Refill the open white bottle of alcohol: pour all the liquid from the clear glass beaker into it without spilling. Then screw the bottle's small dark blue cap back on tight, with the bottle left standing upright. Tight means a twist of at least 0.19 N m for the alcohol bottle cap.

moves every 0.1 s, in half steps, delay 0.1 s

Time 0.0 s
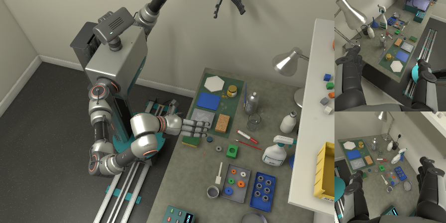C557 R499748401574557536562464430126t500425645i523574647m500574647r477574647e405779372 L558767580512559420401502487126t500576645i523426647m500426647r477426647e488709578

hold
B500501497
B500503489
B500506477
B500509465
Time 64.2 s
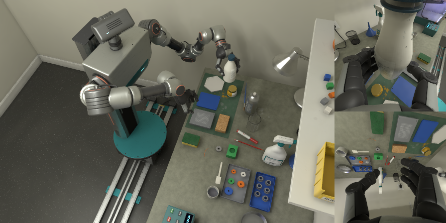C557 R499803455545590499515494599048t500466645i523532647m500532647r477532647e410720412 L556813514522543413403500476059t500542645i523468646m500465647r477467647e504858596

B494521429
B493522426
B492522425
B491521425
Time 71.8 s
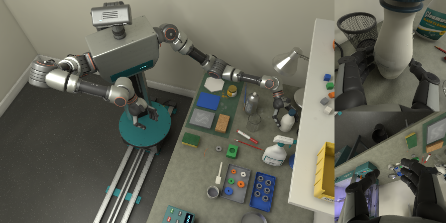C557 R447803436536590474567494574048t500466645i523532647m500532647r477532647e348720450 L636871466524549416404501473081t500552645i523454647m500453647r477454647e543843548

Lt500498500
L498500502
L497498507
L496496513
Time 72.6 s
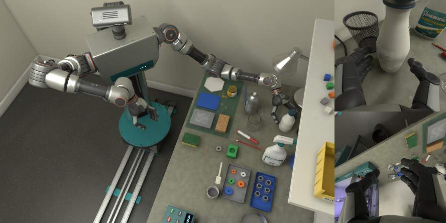C557 R447803436536590474567494574048t500466645i523532647m500532647r477532647e348720450 L634869471524549416404501473082t500551645i523451647m500451647r477451646e541847554

L485486557
L484488555e484520537
L487490545
L489492534
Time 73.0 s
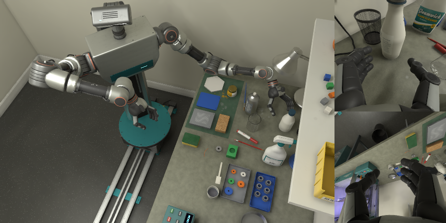C557 R447803436536590474567494574048t500466645i523532647m500532647r477532647e348720450 L631866484524549416404501473082t500551645i523451647m500451647r477451646e538852563

L494494523
L496498515
hold
L500500502
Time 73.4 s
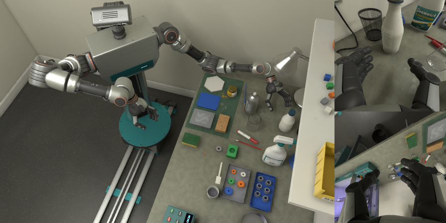C557 R446803436536590474567494574048t500466645i523532647m500532647r477532647e348720450 L629865489524549416404501473082t500551645i523451647m500451647r477451646e536854567

hold
hold
hold
hold
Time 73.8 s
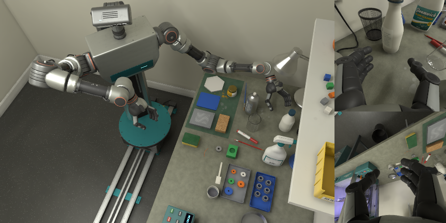C557 R446803436536590474567494574048t500466645i523532647m500532647r477532647e348720450 L629865490524549416404501473082t500551645i523451647m500451647r477451646e536854568

hold
hold
hold
hold
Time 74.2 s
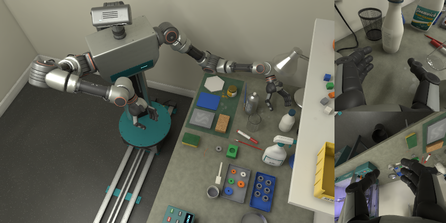C557 R446803436536590474567494574048t500466645i523532647m500532647r477532647e348720450 L629865490524549416404501473082t500551645i523451647m500451647r477451646e536854568

hold
hold
hold
hold
